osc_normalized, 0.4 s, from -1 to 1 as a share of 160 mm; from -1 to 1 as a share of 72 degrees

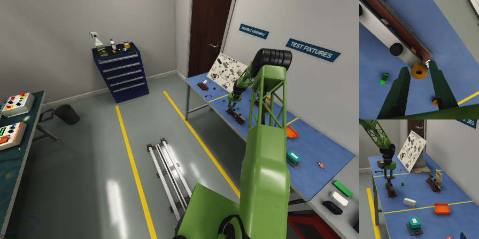R 1007 176 63, 0 0 -100, -44 90 0, 34. Base. Camera 9 230 892, 58 29 -76, 45 -89 0

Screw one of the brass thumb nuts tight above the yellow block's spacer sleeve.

[0.001, -0.001, 0.003, 0.000, 0.000, 0.491, 0.34, 0.000, 0.000, 0.000]
